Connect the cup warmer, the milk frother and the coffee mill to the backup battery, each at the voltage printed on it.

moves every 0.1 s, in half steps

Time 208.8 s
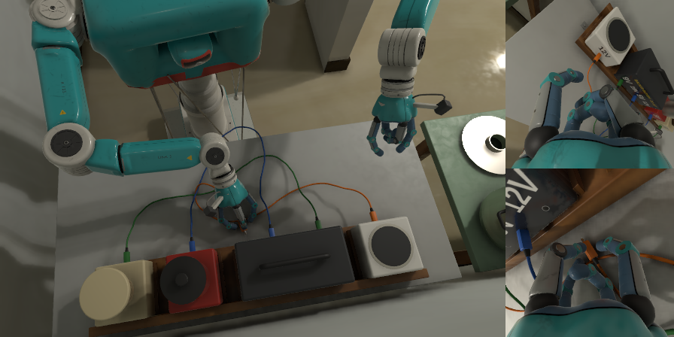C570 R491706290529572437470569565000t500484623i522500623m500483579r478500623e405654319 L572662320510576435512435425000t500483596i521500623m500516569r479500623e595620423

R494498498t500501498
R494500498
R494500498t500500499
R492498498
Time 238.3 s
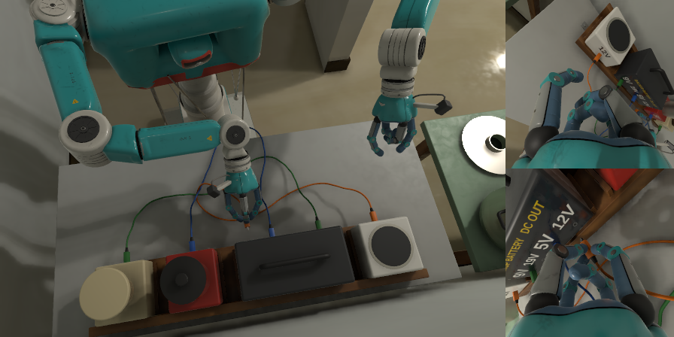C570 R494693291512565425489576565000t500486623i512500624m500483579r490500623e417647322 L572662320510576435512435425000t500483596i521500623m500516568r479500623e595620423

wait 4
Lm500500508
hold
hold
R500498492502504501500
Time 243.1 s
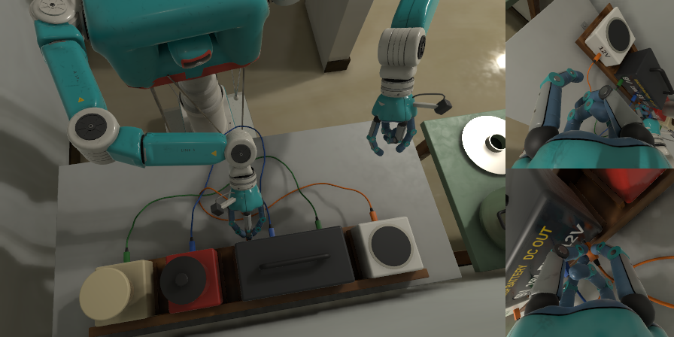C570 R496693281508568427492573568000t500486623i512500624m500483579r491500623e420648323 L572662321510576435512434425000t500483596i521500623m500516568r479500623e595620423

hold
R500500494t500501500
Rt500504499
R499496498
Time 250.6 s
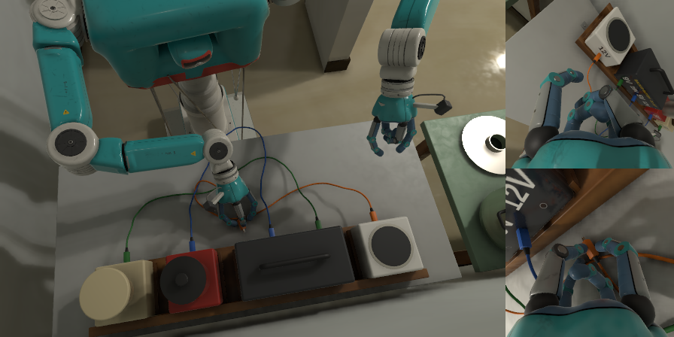C570 R491706291526571434474571566000t500486623i520500623m500483579r480500623e407654319 L572662320510576435512435425000t500482596i521500623m500516568r479500623e595620423

R494500498t500502499
R494500498t500503499
R494502498t500504498
hold
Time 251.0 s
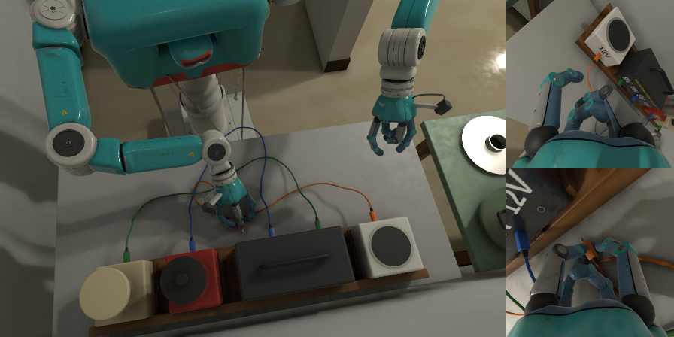C570 R490706291526571434474571566000t500487623i520500623m500483579r480500623e406654319 L572662320510576435512435425000t500483596i521500623m500516568r479500623e595620423

Rt500504498
Rt500504499i501500500
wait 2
Rt500502499i497500500r503500500
Rt500500499i491500500r509500500
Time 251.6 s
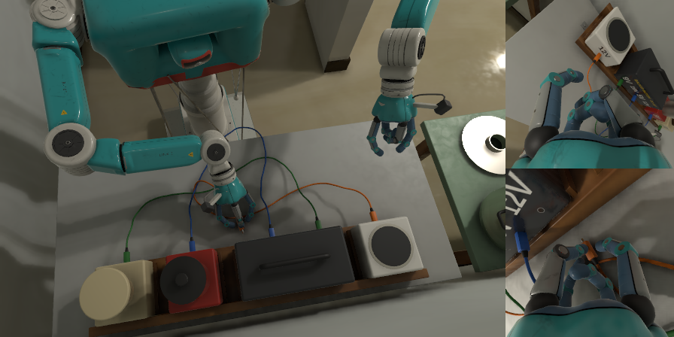C570 R490706291526570434474571565000t500487623i520500623m500483579r481500623e406654319 L572662320510576435512435425000t500482596i521500623m500516568r479500623e595620423

Ri491500499r510500499
Ri490500499r511500498
Rt500501500i489500498r511500497
Rt500502500i489500497r512500495
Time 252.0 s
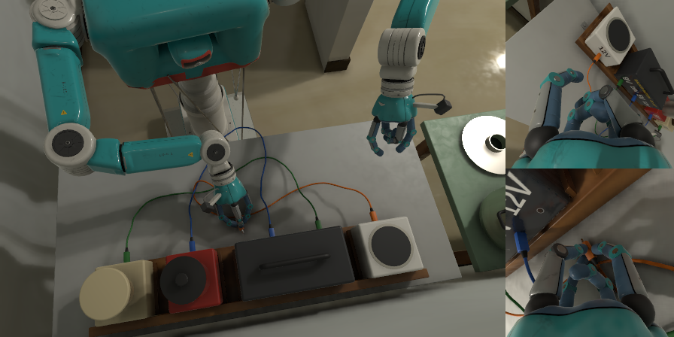C570 R490706291526570434474571566000t500486623i513500624m500483579r490500623e406654319 L572662320510576435512435425000t500483596i521500623m500516568r479500623e595620423

Ri488500495r513500494
Rt500503500i488500495
Rt500503499
Rt500504499
Rt500503498
hold
Rt500494500
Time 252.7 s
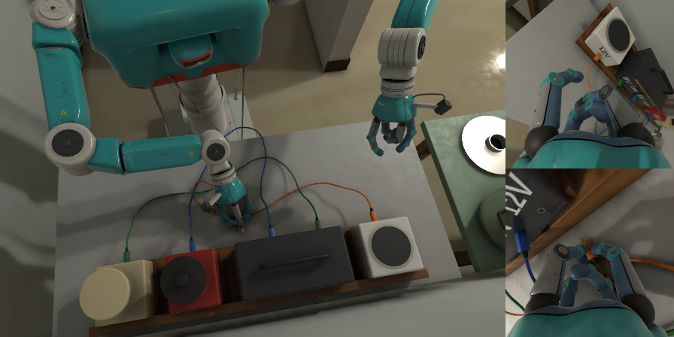C570 R490706291526570434474571566000t500488623i512500625m500483579r491500623e406654319 L572662320510576435512435425000t500482596i521500623m500516568r479500623e595620423

Rt500489500
Rt500486500
Rt500496501
Rt500503501
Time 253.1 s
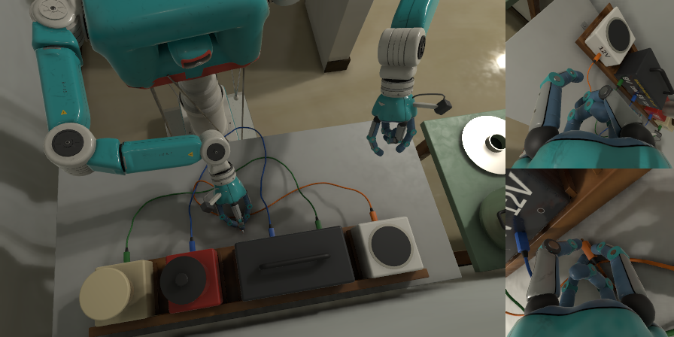C570 R490706291525570434474571566000t500476623i512500624m500483579r491500623e406654319 L572662320510576435512435425000t500483596i521500623m500516568r479500623e595620423

Rt500506500
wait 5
R501504502
hold
hold
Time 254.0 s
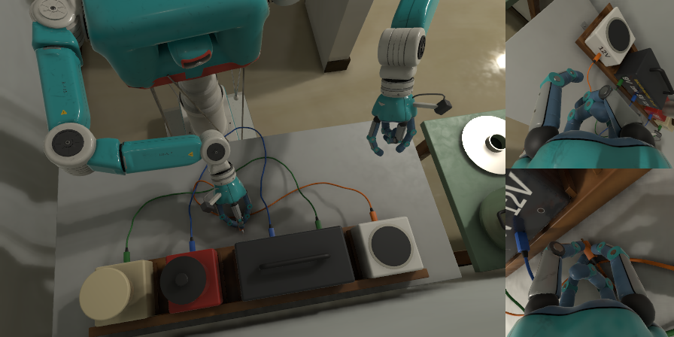C570 R490706291525570434474571565000t500481623i512500625m500483579r491500623e406654319 L572662320510576435512435425000t500483596i521500623m500516568r479500623e595620423

hold
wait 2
R501494502t500501500
R501480504
R501462502501502498500
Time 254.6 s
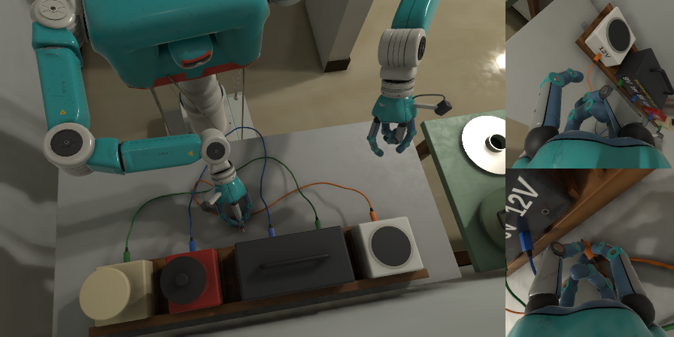C570 R490703291526571434474571566000t500482623i512500625m500483579r491500623e406653319 L572662320510576435512435425000t500482596i521500623m500516568r479500623e595621423

R501452502500506500500
R510452503500516500500
R518456503500524500500
R518466501500526500500i487500494r511500494
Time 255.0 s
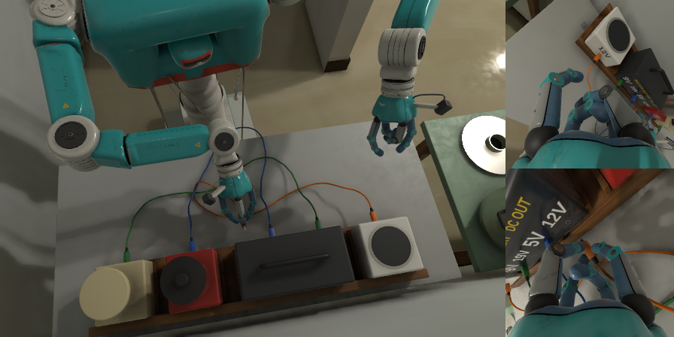C570 R492694291517571431483571569000t500482623i513500625m500483579r491500623e411648320 L572662320510576435512435425000t500483596i521500623m500516568r479500623e595620423

R518476497500524500500
R512484493500516500500
R507492491500506500500
hold
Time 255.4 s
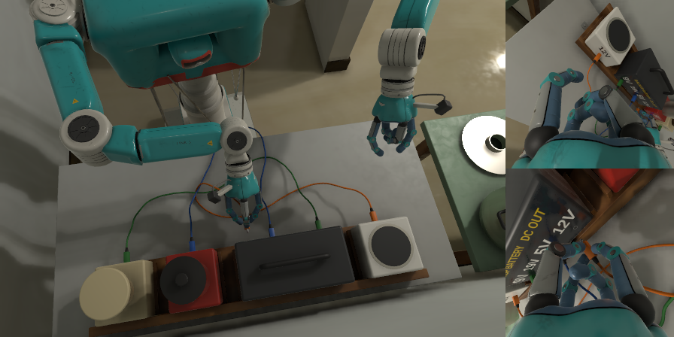C570 R494692289510571430490571570000t500482623i513500625m500483579r491500623e417647322 L572662320510576435512435425000t500482596i521500623m500516568r479500623e595620423

hold
hold
Rt500503500
hold
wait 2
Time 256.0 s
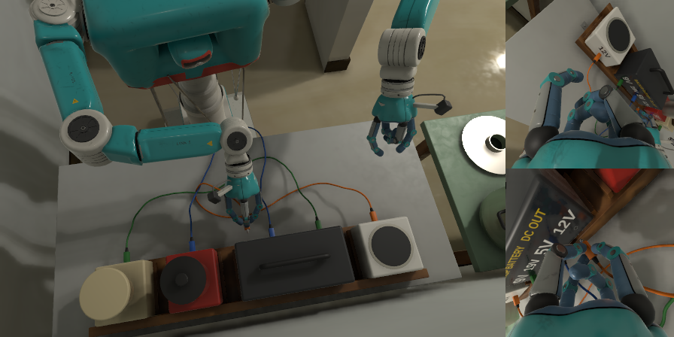C570 R494692289510571430490571570000t500485623i513500625m500483579r491500623e417647322 L572662320510576435512435425000t500483596i521500623m500516568r479500623e595620423

hold
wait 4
R500498494500504500500
R502498486502508501500
R502498484502508501500
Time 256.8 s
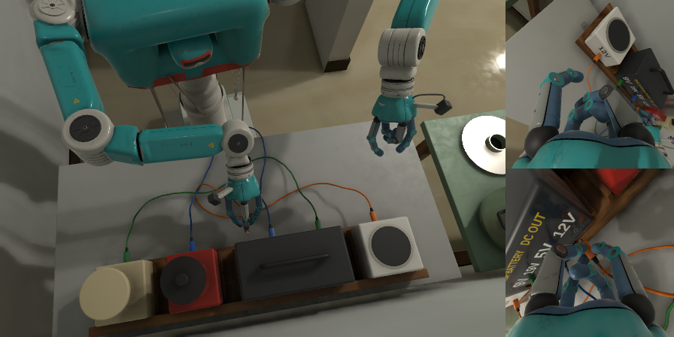C570 R495692287508571430492570571000t500485623i513500625m500483579r491500623e419647323 L572662320510576435512435425000t500482596i521500623m500516568r479500623e595620423

R502498486502508501500
R500498492
hold
hold
hold
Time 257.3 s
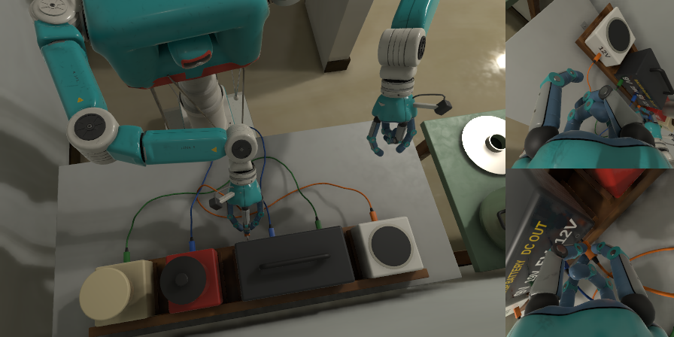C570 R495692285505572431494569572000t500485623i513500625m500483579r491500623e420647323 L572662320510576435512435425000t500482596i521500623m500516568r479500623e595620423

hold
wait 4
R501496496
R502498492
R504498493
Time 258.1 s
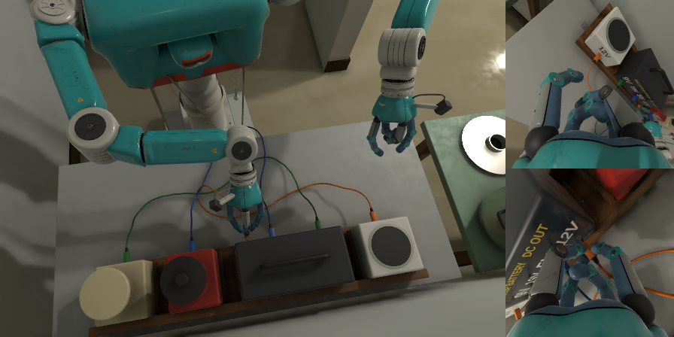C570 R495692284505572431494569572000t500485623i513500625m500483579r491500623e420647324 L572662320510576435512435425000t500483596i521500623m500516568r479500623e595620423

R502498494
R501498496
R501500496
R502502499
